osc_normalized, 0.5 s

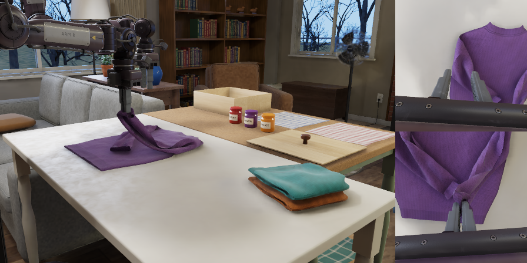R 347 -5 148, 0 0 -100, 54 -84 0, 4. L 455 237 186, 0 -1 -100, 36 -93 1, 34. Base. Camera 230 -1126 367, 29 92 -26, 95 -30 0

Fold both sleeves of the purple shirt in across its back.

[-0.119, 0.268, -0.340, 0.003, -0.002, 0.254, 0.92, 0.000, 0.000, 0.000, 0.000, 0.000, 0.000, 0.37, 0.000, 0.000, 0.000]
